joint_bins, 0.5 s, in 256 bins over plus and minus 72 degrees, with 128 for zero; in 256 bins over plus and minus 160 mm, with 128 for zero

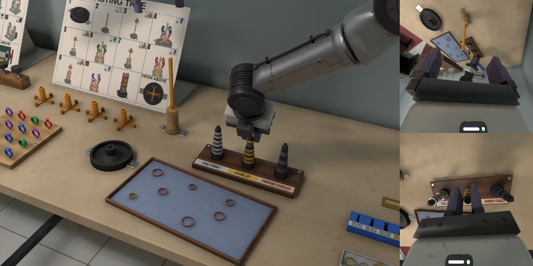R joints -6 52 -80 105 -31 -55 -76, 134 -270 107, 46 -1 -89, -3 -100 0, 19. L joints 23 20 -62 118 46 -102 117, 279 13 319, -20 -18 -96, 67 -74 0, 94. Torso joints 727. Base. Camera -669 -430 670, 77 27 -57, 34 -94 0

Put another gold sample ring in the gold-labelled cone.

120 123 131 118 96 125 147 24 128 128 128 128 128 128 128 255 128 128 128 128
